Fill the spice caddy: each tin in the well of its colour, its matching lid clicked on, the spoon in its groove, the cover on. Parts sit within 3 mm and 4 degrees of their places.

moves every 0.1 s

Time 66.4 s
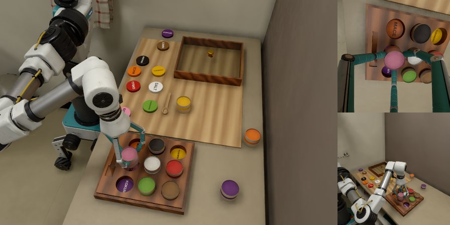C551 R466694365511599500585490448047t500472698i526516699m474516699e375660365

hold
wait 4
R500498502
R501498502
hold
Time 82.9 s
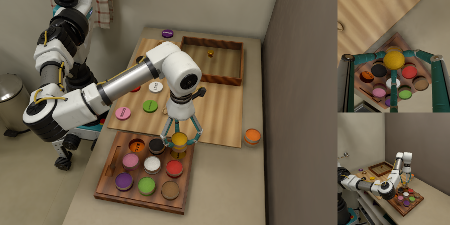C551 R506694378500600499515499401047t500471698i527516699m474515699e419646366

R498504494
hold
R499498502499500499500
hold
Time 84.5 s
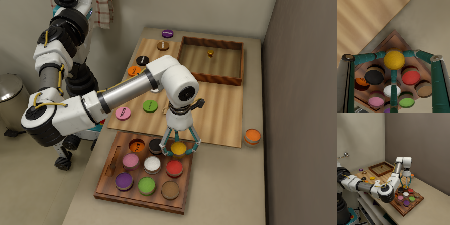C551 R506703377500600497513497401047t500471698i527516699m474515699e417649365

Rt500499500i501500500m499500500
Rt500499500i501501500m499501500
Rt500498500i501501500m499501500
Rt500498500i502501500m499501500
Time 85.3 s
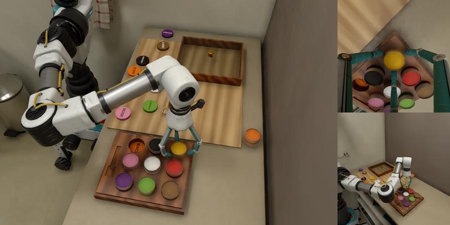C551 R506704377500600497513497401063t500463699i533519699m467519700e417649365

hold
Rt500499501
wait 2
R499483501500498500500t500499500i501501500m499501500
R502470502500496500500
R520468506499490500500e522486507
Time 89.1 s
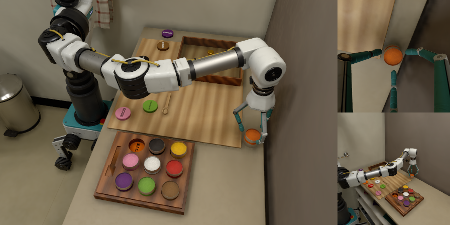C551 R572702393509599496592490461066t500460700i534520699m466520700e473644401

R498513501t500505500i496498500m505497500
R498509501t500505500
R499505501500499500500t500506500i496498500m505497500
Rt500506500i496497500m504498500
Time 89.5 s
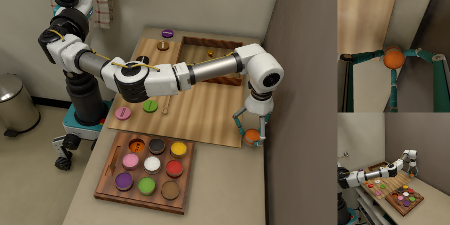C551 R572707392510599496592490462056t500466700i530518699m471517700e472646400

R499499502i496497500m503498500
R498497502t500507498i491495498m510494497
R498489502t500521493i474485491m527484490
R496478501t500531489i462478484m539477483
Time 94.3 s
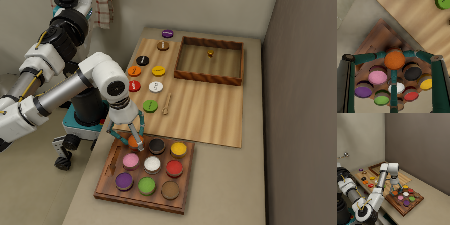C551 R469702383512599500599488503047t500472698i527517699m475516699e376660365

R500506502t500514497i478489493m522489493
Rt500505499i492496498m508496498
Rt500499500i501500500m499500500
Ri501500500m499500500
Rt500498500i501500500m499500500
R499499501t500498500i501501500m499501500
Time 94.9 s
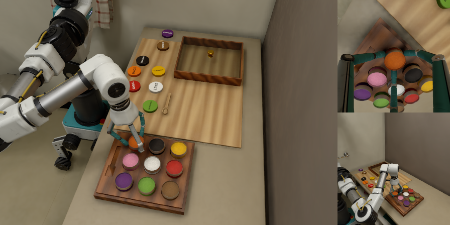C551 R470704383512599500599488503052t500470698i529518699m472517699e375660365

Rt500493500i505503500m495503500
Rm495503500
Rt500495501i503501500m496502500
Rm498500500
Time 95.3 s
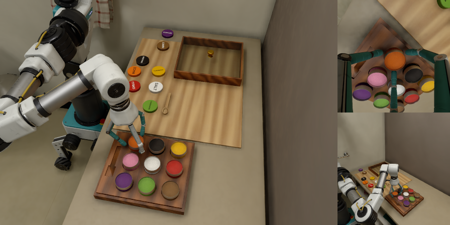C551 R469704383512599500599488503064t500462699i534520699m467519699e375660365

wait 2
R499497501
R499494501e499497500
R499490501e498490500
R499485502e497484501
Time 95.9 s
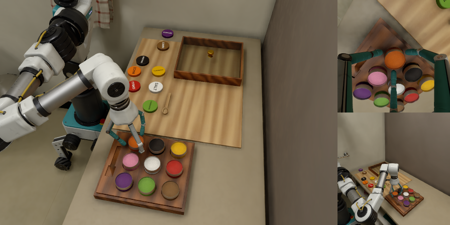C551 R469703383512599500599488503064t500462699i534520699m467519699e375659365

R499481502e496478501
R499477502e496474501
R499473501500500499500e495469501
R499469501e495466501
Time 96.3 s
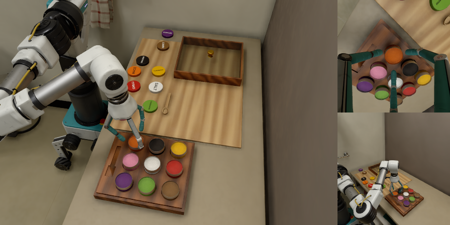C551 R469696383512599500599488503064t500462699i534520699m467519699e374650365

R499466501e496465501
R500463501e499465500
R499463501e500467500
R499465502e500469500
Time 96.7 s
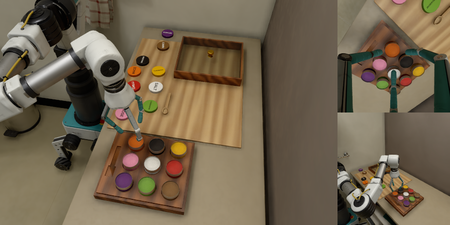C551 R469683383513599501599487503064t500462699i534520699m467519699e374638365

R499468502e499470501
R499471501e498471501
R500472501e498471501
R500471501e499472501
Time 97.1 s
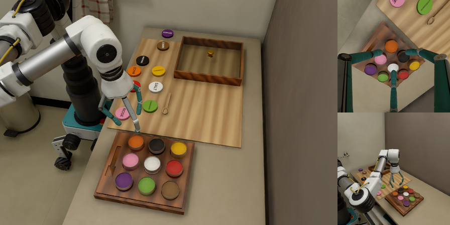C551 R469673383513599501599487503064t500462699i534520699m467519699e374628365

R500472501e499473501
R499473502e498474501
R499473502e499474501
R499473502e499475501
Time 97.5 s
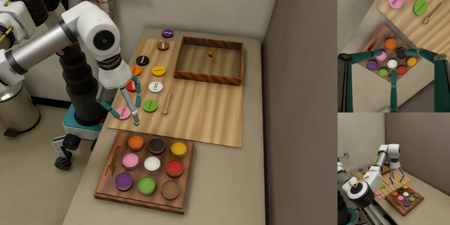C551 R469664383513599500599487503064t500462699i534520699m467519699e374618365

R500475501e499476501
R499476501e499477501
R499478501e499478500
R499478502e499479500
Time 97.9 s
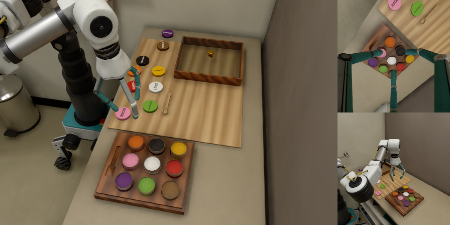C551 R469656383512599500599488503064t500462699i534520699m467519699e374610365

R499479502e499480500
R500479501500500500500e499481500
R500480501e499481500
R500480501e499481500
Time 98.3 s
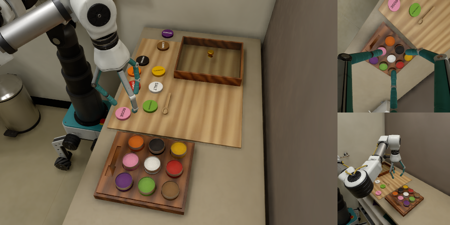C551 R469650383512599501599488503064t500462699i534520699m467519699e374603365

R499480502e498481500
R499480502e498482500
R499480502e499483500
R499482501e499484500
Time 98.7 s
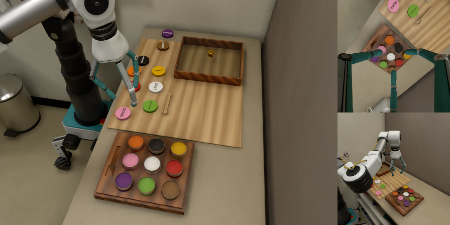C551 R469643383512599501599488503064t500462699i534520699m467519699e374597365

R499482501e499484500
R499482501e499484500
R499483502e498484500
R499484502e498484500
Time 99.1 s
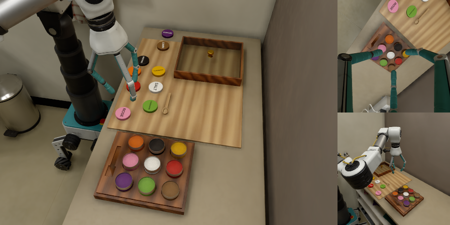C551 R469637383512599501599488503064t500462699i534520699m467519699e374591366

R499484502500500501500e498484500
R499481501e499484500
R500481501e499484500
R500482501e497484500
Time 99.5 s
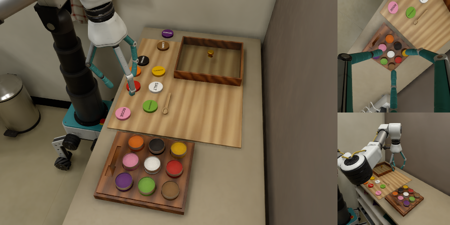C551 R469632383511599501599489503064t500462699i534520699m467519699e375586366

R499481502e497484500
R499482502e497484500
R499483502e497485500
R499484502e497485500
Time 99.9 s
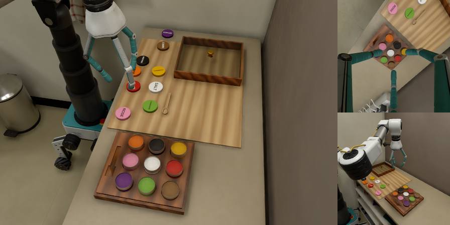C551 R469626383511599501599489503064t500462699i534520699m467519699e375580366

R499483501e497485500
R499483501e497485500
R499483501e497485500
R499483502e497485500
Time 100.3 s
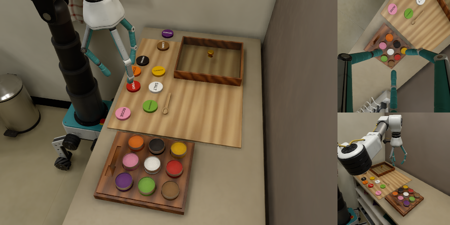C551 R469621383511599501599489503064t500462699i534520699m467519699e375575366

R499483502e497485500
R499485502e497485500
R499489502e496486500
R499493502e496490500
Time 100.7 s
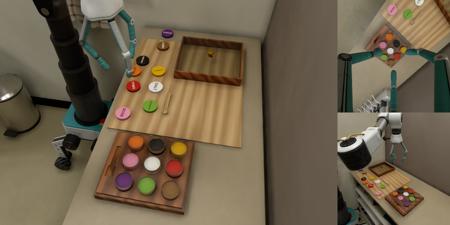C551 R469616383511599501599489503064t500462699i534520699m467519699e375569366

hold
hold
Re497500500
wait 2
R502509512500501500500t500496500i502501500m497502500
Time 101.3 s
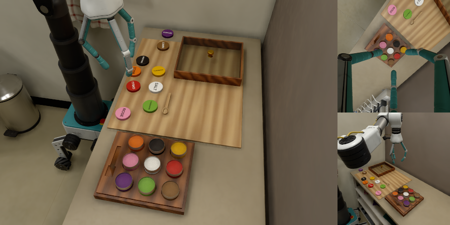C551 R469616383511599501599489503064t500462699i534520699m467519699e374568366

R504522523
R506535535499502501500
R508542542499503501500
R509547547500504502500
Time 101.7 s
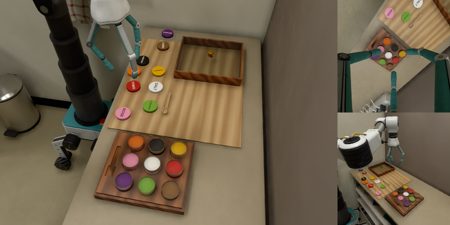C551 R471626392510599500599490500070t500458699i535521699m464521699e378569366

R509549549500504502500
R509549550500505502500
R509549550500505501500
R509549550501505501500
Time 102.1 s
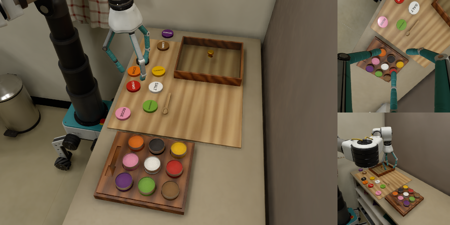C551 R475643408508600499600492495070t500458699i535521699m464521699e389574366

R509549550501505501500e536518507
R509549550501505502500e537519508
R509549549500505502500
R509550548500505502500
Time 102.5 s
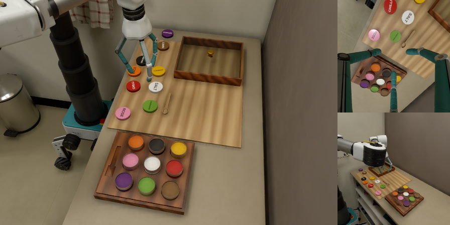C551 R478661425505600499599495489070t500458699i535521699m464521699e403581369

R509550548500505502500
R509551548501505501500
R509551547501505501500
R508552545501505501500
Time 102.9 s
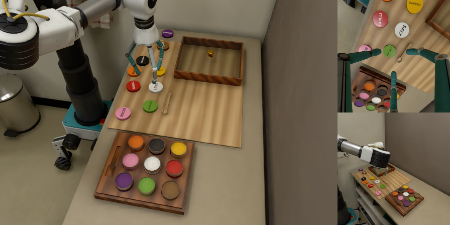C551 R481679441502600499598498483070t500458699i535521699m464521699e417592376

R507551543500504501500e530531525
R506549537500503501500
R505545530500503500500
R504539521
